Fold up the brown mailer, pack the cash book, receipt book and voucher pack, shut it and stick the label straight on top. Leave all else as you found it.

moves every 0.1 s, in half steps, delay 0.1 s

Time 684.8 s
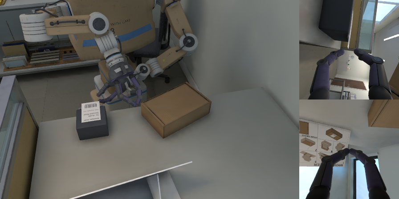C543 R485661415542568440582500558000t500494646i500507646e405603447 L442693456425508434504401483024t500521646i500480646e542669527

L468504474
L478502483
L491500493
hold
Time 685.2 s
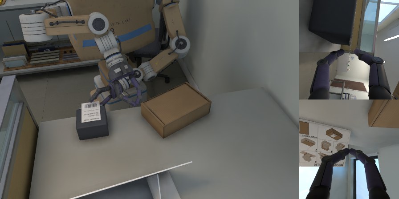C543 R485661415542568440582500558000t500494646i500507646e405603447 L435695450426508434504402483024t500521646i500480646e533670524

Ri500497499 L501496502
Rt500502499
Lt500495500i500504500
hold
Lt500495500
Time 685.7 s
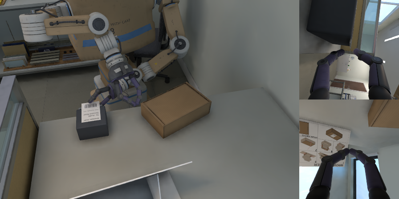C543 R485661415542568440582500558000t500494646i500507646e405603447 L435695449426509434504402483020t500518646i500482646e532670524

Ri500496498 Lt500495500i500504500
Lt500495500
Lt500495500i500504500
Lt500495500i500504500
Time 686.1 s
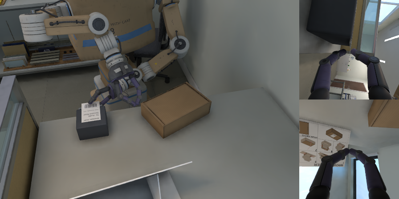C543 R485661415542568440582500558000t500493646i500507646e405603447 L435695450426509434504402483009t500512646i500486646e532670524

Lt500495500i500504500
Lt500501500i500504501
Lt500501499i500504500
Li500505500
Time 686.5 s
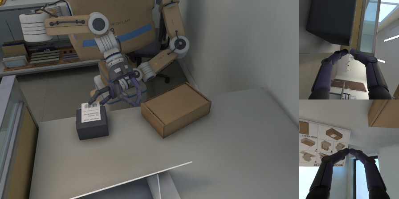C543 R485661415542568440582500558000t500493646i500507646e405603447 L435694450426509434504402483003t500510647i500490647e532670524

Lt500498499i500501499
Ri500497499 Lt500495499i500505498
Lt500491497i500509495
Lt500489495i500513493
R499498503499498503500 L500496504
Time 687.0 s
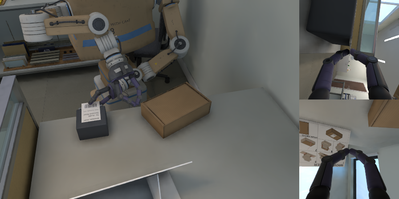C543 R485661415542568440582500558000t500493646i500507646e405603447 L435694449426509434504402483000t500509646i500494645e532670524

R499496503495484509500 L499486513t500489495i500513494
R499496503491468519500 L495470526
R500496504485454528500 L492450544t500491496e526480494
R500494504481444532500 L497434551t500493497i500512495
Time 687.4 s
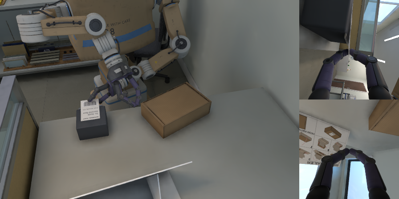C543 R485661415545570444571510570000t500493646i500507646e402603446 L434691453426509434504402483000t500507645i500495645e534670524

R501496502479438532500 L513434547500498500500t500494497i500510495
R500498500478436531500 L535442538500496500500t500493497i500511495
R500498500475436530500 L564460525502494499500t500492496i500513493
R498496501475436528500e474496500 L587474512502492499500t500491496i500514493
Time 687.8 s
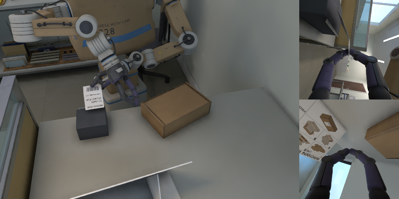C543 R485661415551573454530535589000t500493646i500507646e397602446 L439679461427510432503402482000t500507645i500495645e542665524

R498496501473434524500 L604480505502490499500
R499496503472432522500 L608482501500490500500
R498496501471434518500 L608486499500488500500
R498496501468434517500 L609486496500488500500
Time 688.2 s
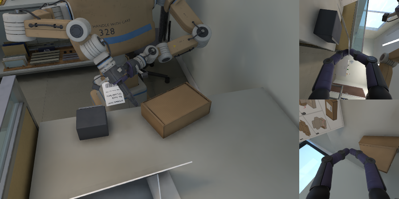C543 R485661415557575466479553582000t500493646i500507646e391602446 L460675462433511427504402481000t500507645i500495645e558660531

R498498501467434515500 L607486497500488500500e562466552
R500498500467434514500 L604486496498488501500e555464551
R498496501465434510500 L607486497498486501500
R498498501464436508500e494500500 L607488497498486501500
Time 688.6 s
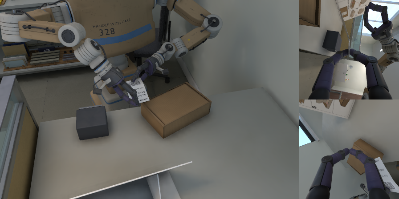C543 R485661415564574479437566542000t500493646i500507646e387602446 L487672460441511420506402482000t500507645i500495645e575652546

R498498501466436505500 L604488496498486501500t500494498i500509496
R498496501462434503500 L606490495498486501500t500496498i500508496
R498496501461436501500 L606492495498486501500t500497499i500505498
R497498499462440498500 L601492498496486502500
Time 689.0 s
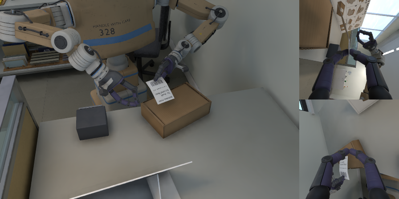C543 R485661415568572489427568497000t500493646i500507646e386602446 L507671459448510415508402483000t500507645i500495645e581648555

R498498501466448497500 L586494499498486501500
R498498501474460495500 L567498501498488501500
R498498501484476498500 L539498501
L513498501
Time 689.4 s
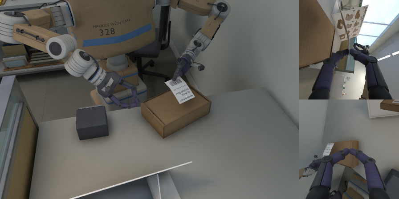C543 R485661415572569498436565458000t500493646i500507646e385602446 L524670459456509411510402486000t500508646i500495646e584645565

hold
hold
hold
hold
L496496502
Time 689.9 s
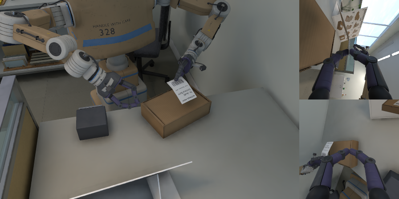C543 R485661415572570498437564456000t500493646i500507646e385603446 L525670458456508411510402486000t500508646i500495646e584645566

hold
L496498502
hold
hold
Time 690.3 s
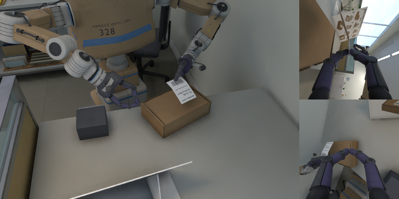C543 R485661415572570498437564457000t500493646i500507646e385603446 L524670458456508411510402486000t500508646i500495646e584645566

hold
R519502516 L493514499e497504486
R542508528 L488532498
R563514539e558504498 L488544498
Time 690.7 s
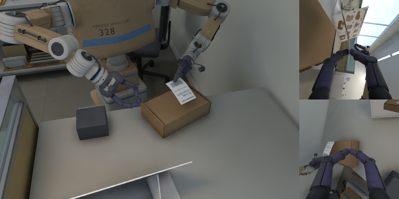C543 R488662416572570498437564457000t500493646i500507646e386603445 L524673458456508411510402486000t500508646i500495646e584645565

R577516546e570502502 L491546499
R581518551 L494540500
R582518553 L494530502
R584516552 L499514503
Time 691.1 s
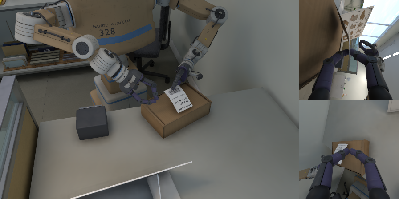C543 R504666426572570498436564457000t500493646i500507646e399603446 L522682458456508411510402486000t500508646i500495646e582651562

R584518552
R581518549i500496499 L498498501
R578518548
R568514544i500496498
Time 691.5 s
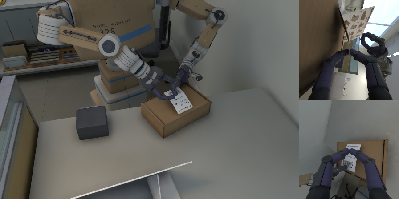C543 R522670436572570498437564457000t500493646i500507647e416606449 L522684458456508411510402486000t500508646i500495646e581652562

R553514534
R528530521
R507546508
R496560502
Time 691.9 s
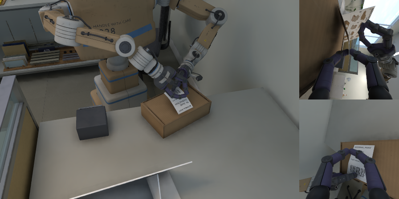C543 R532676442572570498436564457000t500493646i500507646e428611453 L522684458456508411510402486000t500508646i500495646e581652562

R494564502 Li500506497
R494556502
R494540500
R494524500
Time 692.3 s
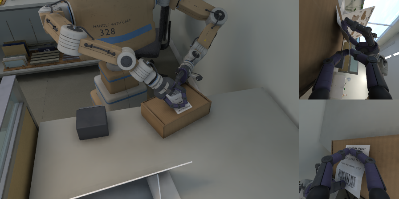C543 R532689442572570498437564457000t500493646i500507646e429619452 L522684458456508411510402486000t500508646i500495646e581652562

R493516499
R494512500i500499499
Rt500503498
L498496501
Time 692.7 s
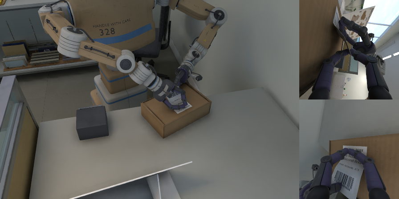C543 R532690442572569498437564456000t500490646i500503645e429621452 L522684458456508411510402486000t500508646i500494646e581652562

Ri500502500
Rt500504498
hold
Rt500504498i500503500 Lt500498499i500504498
Rt500503499 L498494501t500499500i500501500
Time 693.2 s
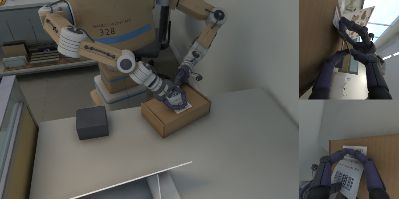C543 R532690442572570497437564456000t500490646i500502644e429621452 L522684458456508411510402486000t500508646i500494646e581652562

Ri500504501 L498492501t500502500i500498500
L498490501t500504500i500496500
L496490502t500506500i500494500
Rt500503498 L495492504i500493500
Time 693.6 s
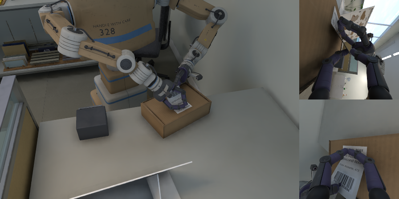C543 R532690442572570497437564456000t500490646i500502644e429621452 L522682458456508411510402486004t500511646i500491646e581652562

L494494507i500494501
Ri500505501 L492496507
Rt500502499 L494496507
L494496507
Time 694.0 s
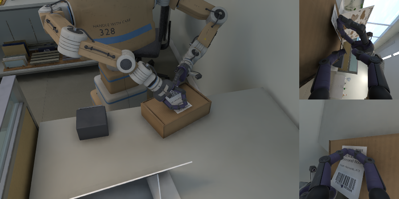C543 R532690442572570497437564456000t500489645i500502644e429621452 L521682459456508411510402486015t500515646i500483647e581652562

L494496507i500502499
L492494507i500504499
L491494510i500505498
Ri500506502 L491494510500500500500i500507498
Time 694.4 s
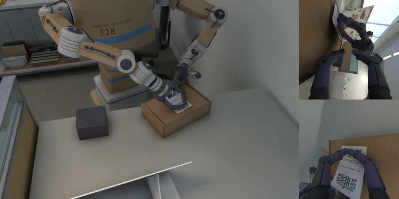C543 R531690442572570498437564456000t500489645i500501643e429621452 L521682460456508410510402486018t500515646i500480648e582652563

L491494510i500509497
R496508502t500502499i500507502 Li500511496
Li500512496
Li500513495
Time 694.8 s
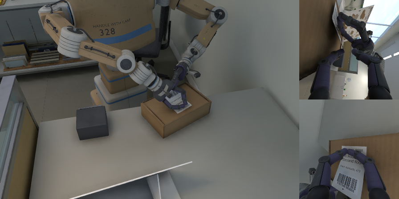C543 R531691442572570498437564456000t500489645i500501643e429621452 L520682460457509410510401486018t500515646i500481648e582652564

Li500513495
L493494505i500513495
Rt500502499 L492494507i500512495
L491494510
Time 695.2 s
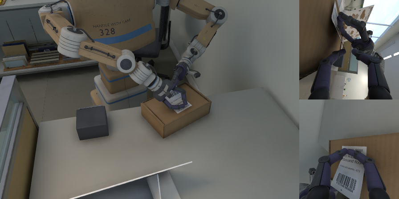C543 R531691442572570498437564456000t500488645i500501643e429621452 L520682461457509410510402486014t500515646i500484647e582652564

L489492511i500512495
L489492511i500512494
Rt500502499i500508502 L491492510
L491494510
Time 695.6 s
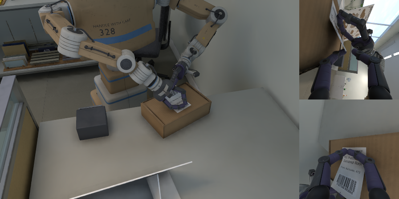C543 R531691442572570498437564456000t500488645i500501643e429621452 L519682462457509410510402486013t500515646i500485647e582652564

Li500511495
hold
Rt500501500
hold
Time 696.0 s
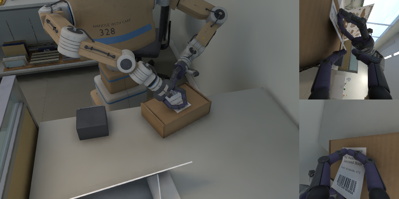C543 R531691442572570498437564457000t500488645i500501642e429621452 L519682462457509410510402486012t500515646i500486646e582652564

L498494505i500501500
L497496503i500493503
L495498504i500492504
Rt500502499 L493498505
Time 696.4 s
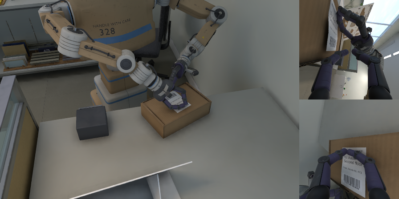C543 R531691442572570498437564456000t500488645i500501642e429621452 L518681463456508410510402486008t500515646i500490645e582652565

L494496507
L494496507
Li500499500
L496498502
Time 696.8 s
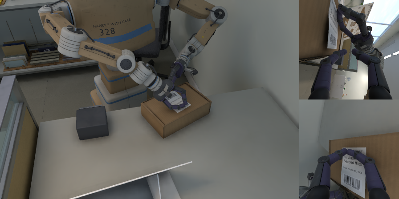C543 R531691442572570498437564457000t500488645i500501642e429621452 L518681465456509410510402486011t500515646i500487647e582652566

hold
hold
hold
hold
hold
hold
hold
hold
Ri500509503
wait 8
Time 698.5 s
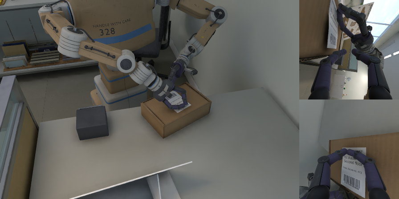C543 R532691442572570498437564456000t500488645i500501642e429621452 L517681465456508410510402486012t500515646i500486647e582652565

hold
hold
hold
hold
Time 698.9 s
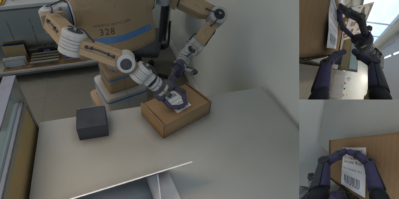C543 R532691442572570498437564456000t500488645i500501642e429621452 L517681465456508410510402486012t500515646i500486647e582652565

hold
hold
hold
hold
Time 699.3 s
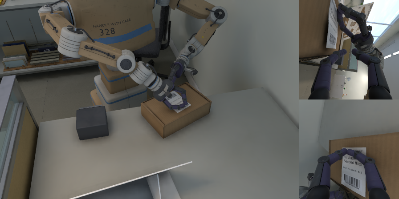C543 R532691442572570498437564456000t500488645i500501642e429621452 L517681465456508410510402486012t500515646i500486647e582652565

hold
hold
hold
L496488517
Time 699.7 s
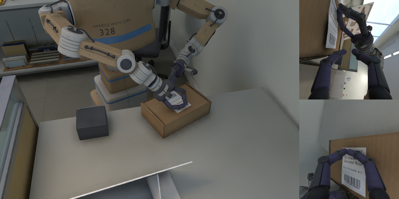C543 R532691442572570498437564456000t500488645i500501642e429621452 L517681465456508410510402486012t500515646i500486647e582652565

R494508500 L496478532
R490508508 L509470542
R484508519 L525468544
R476508531 L542466545
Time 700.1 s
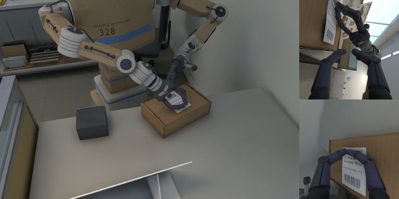C543 R531691442572569497437564456000t500488645i500501642e428621452 L519676471457509410510402486012t500515646i500486647e585648574

R470508538 L554468543
R469508541 L554472536
R471508540 L542478528
R471510540 L524486516
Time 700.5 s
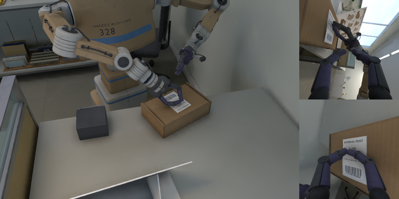C543 R527691448572569497437564456000t500488645i500501642e425619450 L529671479457509410510402486012t500515646i500486647e586642585

R470508543e490496496
R471508540e492494497
R473508539
R475508534i500507503
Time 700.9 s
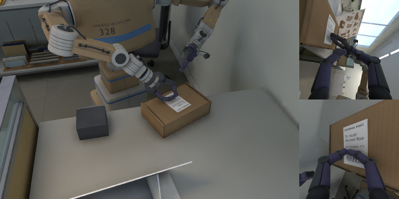C543 R522691456572569497437564456000t500488645i500502642e422617449 L532670481456508410510402486012t500515646i500486647e586640589

R480506525
R492506507
R507506486
R519504468
